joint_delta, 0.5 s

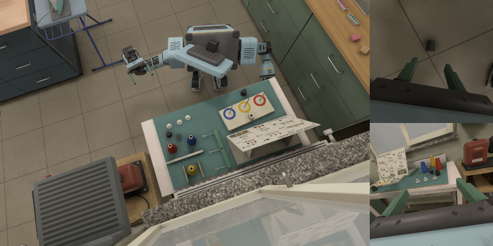R joints 49 61 73 127 -71 79 3, 418 -441 898, 88 47 -7, 47 -88 -2, 110. L joints 3 35 15 103 -138 69 -26, 235 484 178, -8 -4 -100, -34 -94 7, 62. Torso joints 16. Base. Camera 1074 -96 2037, -29 -7 -95, 1 100 -7

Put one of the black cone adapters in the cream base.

R500499500501500500500500 L710472317249377549619500 B500500500
